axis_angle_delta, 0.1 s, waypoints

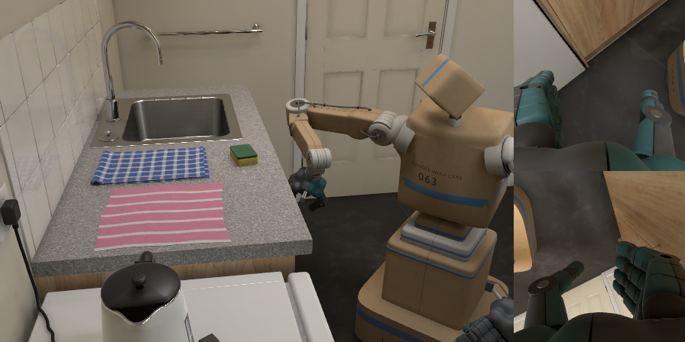R 287 -468 599, -26 -39 -88, 33 -89 30, 59, tips 0 -43 181, 43 41 184, 14 41 184, -14 41 184, -43 41 184. L 643 267 574, 25 -63 -73, -97 -16 -19, 156, tips 0 97 180, 43 -93 183, 14 -93 183, -14 -93 183, -43 -93 183. Camera 1754 442 1550, -71 -55 -43, -61 79 -1

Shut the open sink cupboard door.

done
